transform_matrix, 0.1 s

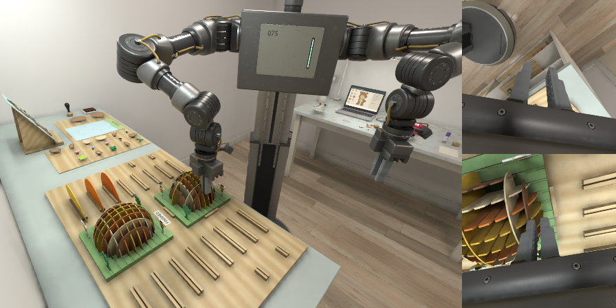R 444 -231 108, 0 0 -100, 60 80 0, 7. L 454 273 243, 0 0 -100, 100 0 0, 22. Base. Camera 1065 -97 613, -86 -8 -50, -12 99 5
right matrix: -0.802 0.598 -0.001 0.444 0.598 0.802 0.002 -0.231 0.002 0.001 -1.000 0.108; gripper: 0.007
left matrix: -0.003 1.000 0.001 0.454 1.000 0.003 -0.001 0.273 -0.001 0.001 -1.000 0.243; gripper: 0.022
base: 0.000 0.000 0.000

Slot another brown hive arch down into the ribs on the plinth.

right matrix: -0.802 0.598 -0.002 0.445 0.598 0.802 0.004 -0.231 0.004 0.002 -1.000 0.116; gripper: 0.008
left matrix: -0.003 1.000 0.000 0.455 1.000 0.003 0.000 0.273 0.000 0.000 -1.000 0.243
